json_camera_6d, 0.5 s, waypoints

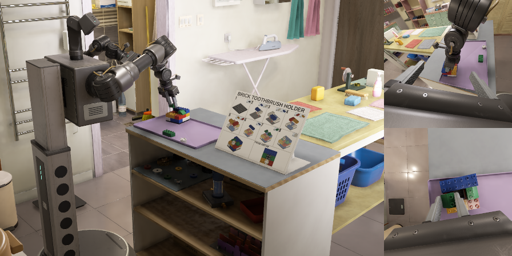R -108 -134 2695, 23 77 59, 80 19 -57, 30. L -272 -328 2658, 85 52 -14, -49 65 -58, 110. Base. Camera 870, 0 -94 -33
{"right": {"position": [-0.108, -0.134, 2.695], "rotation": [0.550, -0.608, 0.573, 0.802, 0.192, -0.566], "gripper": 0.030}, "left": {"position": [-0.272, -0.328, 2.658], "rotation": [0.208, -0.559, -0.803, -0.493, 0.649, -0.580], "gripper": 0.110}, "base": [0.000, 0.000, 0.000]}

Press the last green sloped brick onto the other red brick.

{"right": {"position": [-0.106, -0.115, 2.704], "rotation": [0.550, -0.612, 0.567, 0.801, 0.197, -0.565], "gripper": 0.000}, "left": {"position": [-0.272, -0.328, 2.658], "rotation": [0.208, -0.559, -0.803, -0.493, 0.649, -0.580], "gripper": 0.110}, "base": [0.000, 0.000, 0.000]}
